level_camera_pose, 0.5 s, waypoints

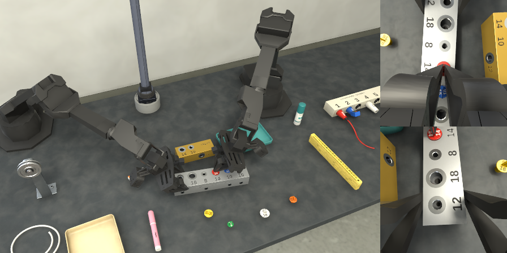R -29 859 620, 52 85 10, 18 0 -98, 56. L 78 839 649, -38 92 -6, -18 -1 98, 1. Camera 1693, -1 71 71, 100 1 0
R493715405552585510518500402056 L520710412462592494482499598001

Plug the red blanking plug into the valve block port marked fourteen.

R493715405552585509517500402046 L520708412462592493482500598000
